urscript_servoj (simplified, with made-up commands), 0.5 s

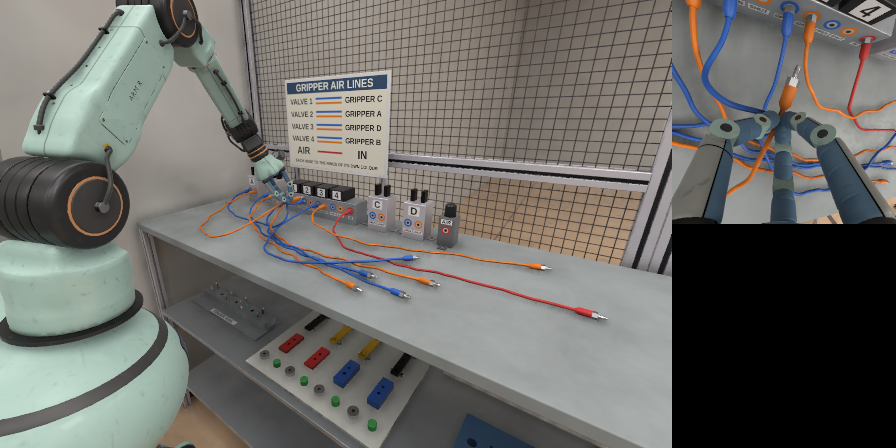R joints -27 30 96 138 -43 -15, 549 166 101, 36 -27 -89, -34 -93 14, 0, tips 0 -14 147, 6 1 149, -4 1 148. Torso joints 286. Base. Camera -121 -554 366, 74 58 -34, 61 -79 -2
servoj([-0.4647, 0.5267, 1.6723, 2.4073, -0.7445, -0.2627])
rq_move(255)
set_thumb([0.000, -0.014, 0.147])
set_index([0.006, 0.001, 0.149])
set_middle([-0.004, 0.001, 0.148])
set_torso([0.286])
set_base([0.000, 0.000, 0.0000])

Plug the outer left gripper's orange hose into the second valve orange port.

servoj([-0.4424, 0.6707, 1.5106, 2.4219, -0.6488, -0.5248])
rq_move(225)
set_thumb([0.000, 0.001, 0.139])
set_index([-0.018, -0.010, 0.132])
set_middle([0.018, -0.010, 0.133])
